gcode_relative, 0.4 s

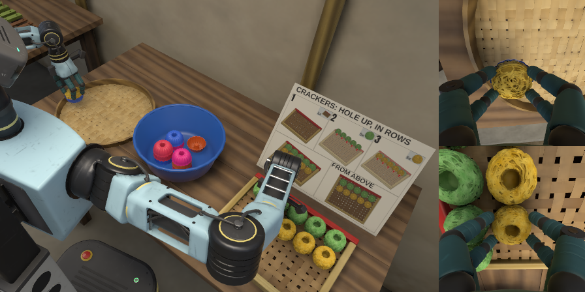R 315 -528 49, 0 1 -100, -96 28 0, 44, tips 19 -31 131, 19 30 131, -19 29 131, -19 -29 131. L 467 274 78, -1 -8 -100, -25 -97 8, 38, tips 19 27 131, 19 -28 131, -19 -27 131, -19 28 131. Base. Camera -223 -549 908, 62 22 -75, 40 -91 6

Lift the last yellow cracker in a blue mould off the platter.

T1 G91 G1 X5.7 Y50.9 Z49.6 A13.6 B-2.8 C1.5 S57.7
T1 M100 (thumb) 0.0 -3.4 -0.1
T1 M100 (index) 0.0 4.8 0.0
T1 M100 (middle) 0.0 5.1 -0.1
T1 M100 (ring) 0.0 -4.6 0.0
T2 G91 G1 X-15.9 Y-47.7 Z40.1 A-16.0 B2.7 C0.8 S22.9
T2 M100 (thumb) 0.2 -2.2 -1.0
T2 M100 (index) 0.0 2.0 -1.0
T2 M100 (middle) 0.0 3.1 -1.0
T2 M100 (ring) 0.0 -2.1 -1.0
